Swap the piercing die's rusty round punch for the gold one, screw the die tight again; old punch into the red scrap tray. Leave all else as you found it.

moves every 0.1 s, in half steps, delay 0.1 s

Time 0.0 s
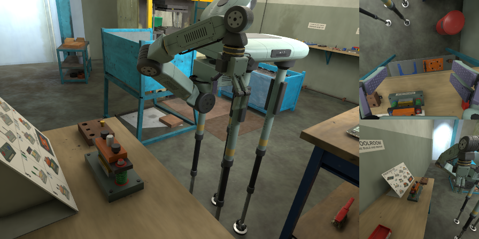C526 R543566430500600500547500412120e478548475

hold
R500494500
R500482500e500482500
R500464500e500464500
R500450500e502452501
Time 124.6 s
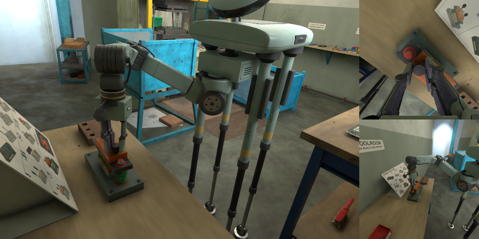C526 R462592397500600500405500531025e460547486

R501500501500620500500e503496500
R501500501501620499500e499504499
R501500501501622499500e501496499
R501500501500620500500e499502499
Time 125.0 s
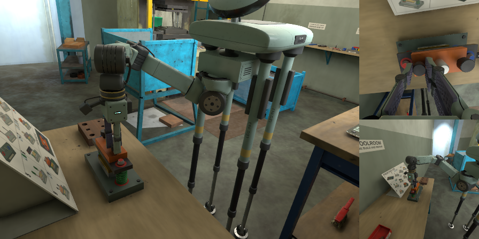C526 R462592397500600500463500593025e460547486

R501500501500620500500e500498500
R503500500500622500500e497506497
R503500500500620500500
R503500500499614499500e507486504
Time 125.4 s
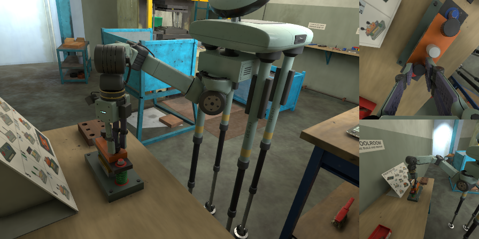C526 R462592397499600500547500588025e460547486

R503500500499572499500
hold
R503500500500504500500
hold
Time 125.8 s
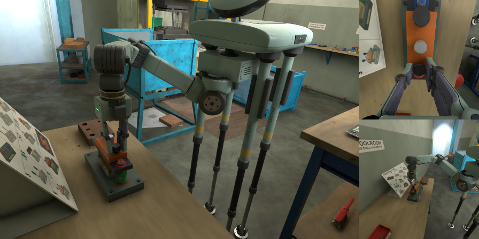C526 R462592397500600500580500560025e462544487

hold
R503500500500500500510
R503500500500498500507e497508497
hold
hold
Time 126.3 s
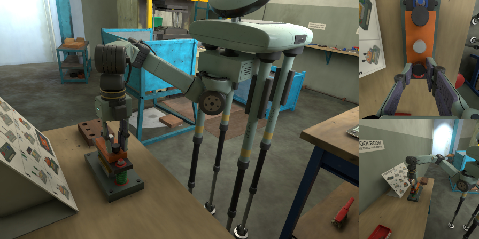C526 R462592397500600500580500560031e461545487

R499500499500492500500
R500500500500452500500
R500500500500408500500
R508500500500384500500
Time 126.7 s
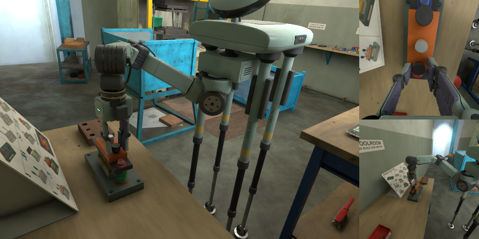C526 R462592397500600500571500570032e461547486

R516500499500380500500
R510500501500378500500
R499500504500378500500e493518499
R487500498500378500500
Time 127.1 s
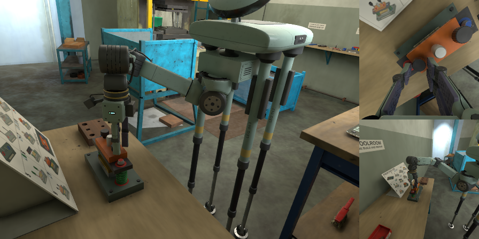C526 R464592397500600500494500600032e457554485

R482500490500378500500e494512486
R486502486501380501500e500500486
R496500490501380501500e501494490
R504498501500378500500e503492503
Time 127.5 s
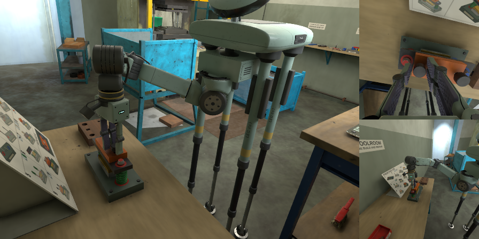C526 R461593396500600500420500559033e457556483

R507500513500378500500e501496513
R504502513500380500500e503496514
R501500504500378500500e499506504
R500500500500380500500e501496501
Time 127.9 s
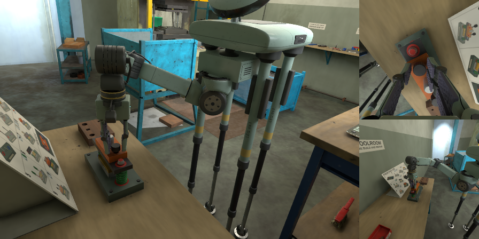C526 R462592397500600500403500475033e457555484

R500500500500380500500
R499498501500380500500e503492503
R500500500500378500500
R500500500500378500500e501494501
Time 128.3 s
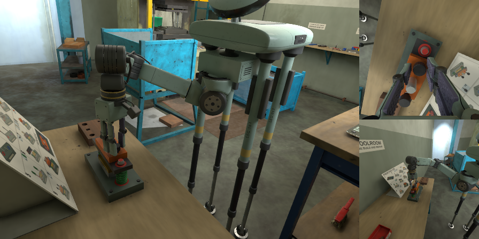C526 R462592397500600500456500410032e457556484

R500502500500378500500e499502499
R500500500500382500500e503492503
R500500500500380500500e501498499
R500498500500378500500
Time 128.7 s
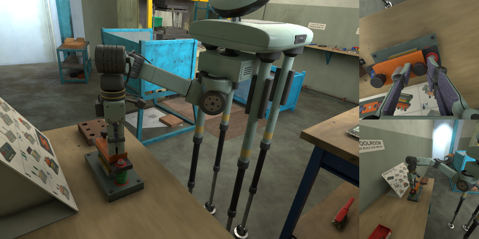C526 R462592397500600500541500409032e457555484

R500500500500388500483e499502499
R500502500500426500500
R500500500
hold
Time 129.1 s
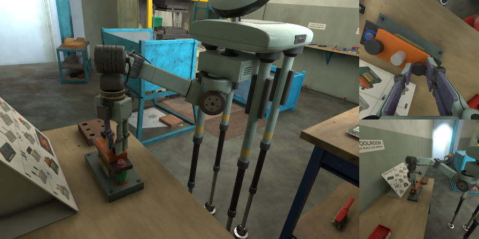C526 R462592397500600500592500460026e457555484

R501500499500500500500
hold
hold
hold
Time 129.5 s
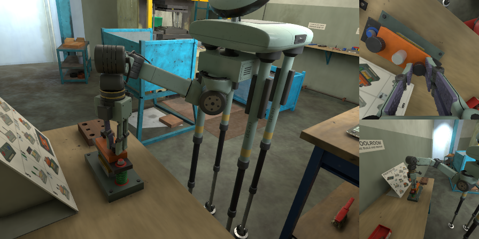C526 R462592398500600500593500463025e457556484

R501500499500510500500
R501500499500550500500e508478506
R501500499500594500500
R501500499500618500500
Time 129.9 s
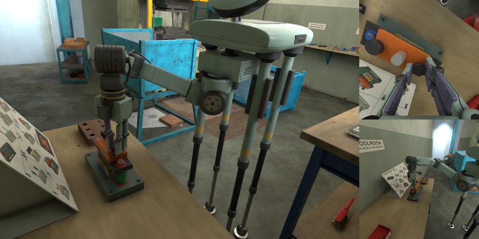C526 R462592398500600500587500451025e457554485

R501500499500620500500
R501500499500622500500e508482503
R500500500500622500500
R500500500500620500500e500500500
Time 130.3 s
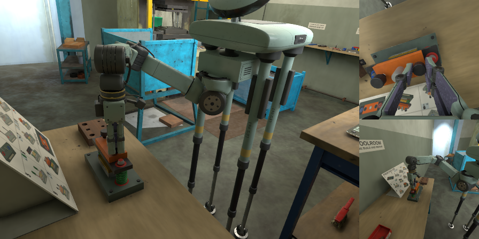C526 R462592397500600500519500402025e460547486

R500500500500620500500
R500500500500622500500e499502499
R500500500500622500500e499504499
R500500500500620500500e496508499
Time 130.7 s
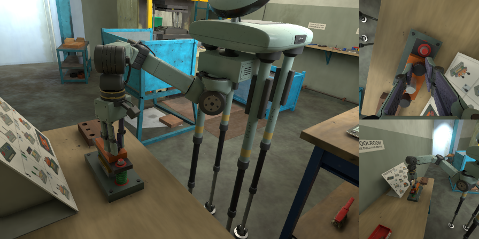C526 R462593397500600500437500422025e461546487

R501500501500622500500e500498500
R501500501500622500500e500500500
R501500501500620500500e499504499
R501500501500622500500e500502500
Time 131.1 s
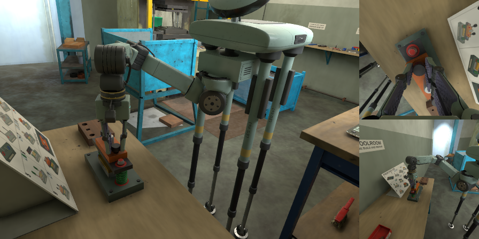C526 R462593397500600500400500498025e460547486

R501500501501620499500e500500500
R501500501501622499500e501496501
R501500501500622500500e497506500
R501500501500620500500e501498501
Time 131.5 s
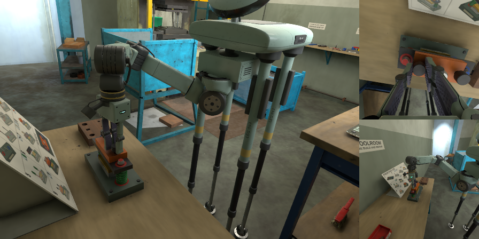C526 R462593397500600500435500576025e460547486

R501500501500622500500e499502499
R503500500500620500500e501494501
R503500500499622499500e500500500
R501500501499624499500e504492501
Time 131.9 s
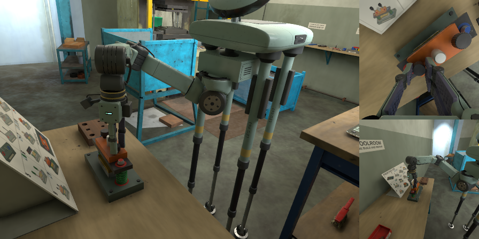C526 R462593397499600500515500599025e460547486

R501500501500618500500e506490503
R501500501501578499500
hold
hold
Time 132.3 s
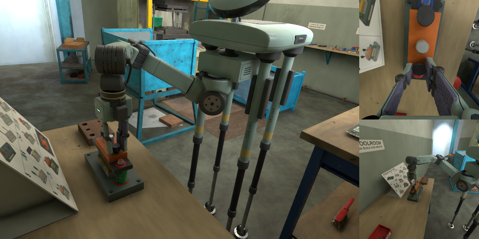C526 R462593397499600500578500563026e461545487

R501500501500504500500
hold
hold
R501500501500500500510
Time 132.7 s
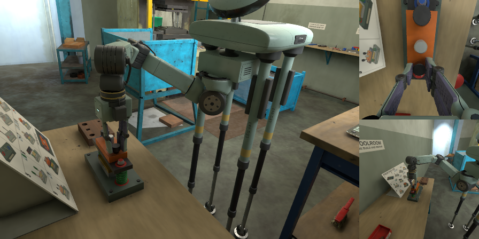C526 R462593397500600500580500560025e461545487

R501500501500500500507
hold
hold
R500496500500494500500
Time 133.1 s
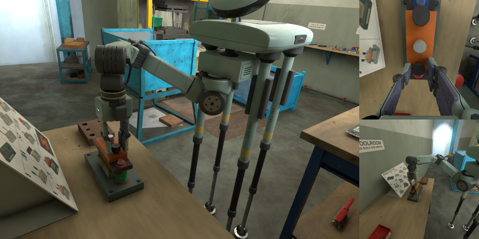C526 R462593398500600500580500560032e461545487

R500480500500454500500
R500462500500410500500e489522486
R500460500500388500500e486530483
R497470503500384500500
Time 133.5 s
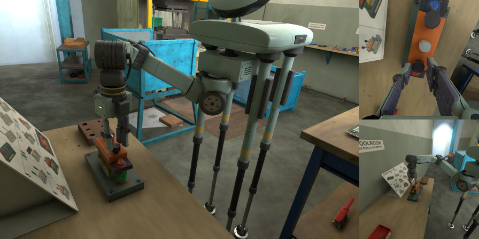C526 R462589398500600500557500582032e460547486

R496482507500384500500
R491492511500386500500e496510504
R489498514501384501500e497508508
R487500518501382501500e501498516
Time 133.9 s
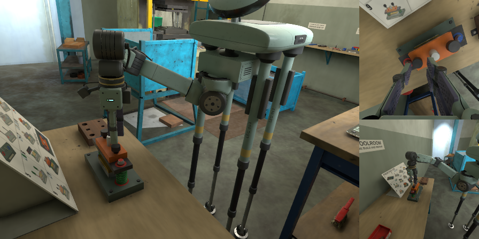C526 R461584399500600499478501597032e458552485

R486502520500382500500e501500521
R483500523500384500500e504494524
R483500525500384500500e500504523
R481500527500382500500e501502524
